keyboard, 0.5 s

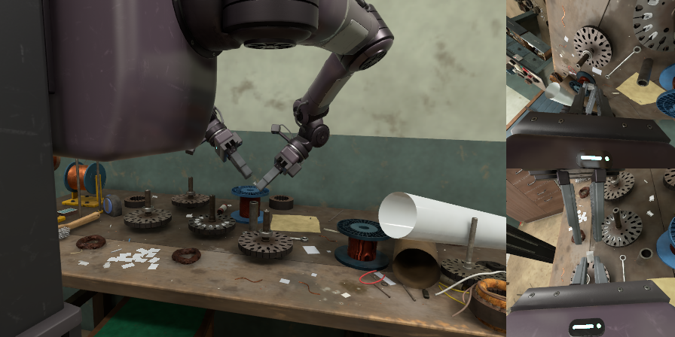R 28 195 847, -69 69 -20, 6 33 94, 12. L -13 163 860, 63 72 -29, -8 44 89, 21. Base. Camera 1123, 1 17 99, 100 -3 0

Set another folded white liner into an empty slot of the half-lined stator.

R> d1 x2 L> d9 f9 s3 e1
